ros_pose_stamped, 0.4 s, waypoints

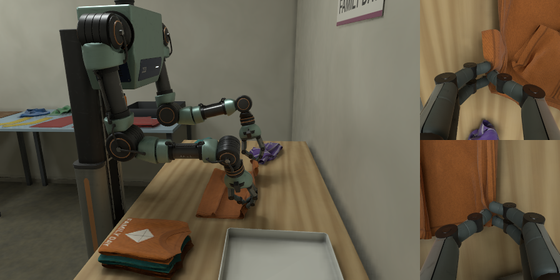R 458 -109 52, 20 38 -90, 98 -8 18, 0, tips 0 -6 144, 12 7 145, -12 8 146. L 485 184 104, 21 -12 -97, -98 4 -21, 0, tips 0 4 142, 12 -7 145, -12 -8 145. Base. Camera 500 -1117 565, -15 95 -28, 99 15 -3
right_pose: {position: {x: 0.4576, y: -0.1094, z: 0.0517}, orientation: {x: -0.704, y: -0.674, z: -0.210, w: 0.072}}
right_gripper: {position: 0.0000}
right_thumb: {thumb_x: 0.0000, thumb_y: -0.0060, thumb_z: 0.1436}
right_index: {index_x: 0.0115, index_y: 0.0068, index_z: 0.1450}
right_middle: {middle_x: -0.0115, middle_y: 0.0081, middle_z: 0.1458}
left_pose: {position: {x: 0.4852, y: 0.1845, z: 0.1039}, orientation: {x: -0.683, y: 0.720, z: -0.117, w: 0.034}}
left_gripper: {position: 0.0000}
left_thumb: {thumb_x: 0.0000, thumb_y: 0.0043, thumb_z: 0.1417}
left_index: {index_x: 0.0115, index_y: -0.0071, index_z: 0.1449}
left_middle: {middle_x: -0.0115, middle_y: -0.0076, middle_z: 0.1446}
base: {forward: 0.0000, left: 0.0000, turn_left: 0.000}

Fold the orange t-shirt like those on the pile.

right_pose: {position: {x: 0.4472, y: -0.1099, z: 0.0550}, orientation: {x: -0.707, y: -0.660, z: -0.250, w: 0.051}}
right_thumb: {thumb_x: 0.0000, thumb_y: 0.0011, thumb_z: 0.1403}
right_index: {index_x: 0.0115, index_y: 0.0025, index_z: 0.1433}
right_middle: {middle_x: -0.0115, middle_y: 0.0002, middle_z: 0.1426}
left_pose: {position: {x: 0.4366, y: 0.1837, z: 0.1006}, orientation: {x: -0.707, y: 0.685, z: -0.168, w: 0.052}}
left_thumb: {thumb_x: 0.0000, thumb_y: -0.0116, thumb_z: 0.1326}
left_index: {index_x: 0.0115, index_y: 0.0088, index_z: 0.1369}
left_middle: {middle_x: -0.0115, middle_y: 0.0073, middle_z: 0.1374}
base: {forward: 0.0001, left: 0.0001, turn_left: 0.000}
